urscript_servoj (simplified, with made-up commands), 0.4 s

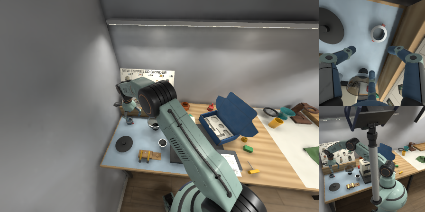R joints -21 53 62 -3 60 65, 595 237 926, 0 0 -100, 73 -68 0, 85, tips 0 -50 147, 43 25 146, -44 25 147. Torso joints 304. Base. Camera 47 187 1557, 66 -20 -72, -29 -96 0
servoj([-0.3740, 0.9167, 1.0884, -0.0456, 1.0450, 1.1422])
rq_move(103)
set_thumb([0.000, -0.050, 0.147])
set_index([0.043, 0.025, 0.146])
set_middle([-0.044, 0.025, 0.147])
set_torso([0.304])
set_base([0.000, 0.000, 0.0000])

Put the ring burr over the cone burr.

servoj([-0.4043, 1.1401, 0.7879, -0.0470, 1.1162, 0.9588])
rq_move(102)
set_middle([-0.043, 0.025, 0.146])
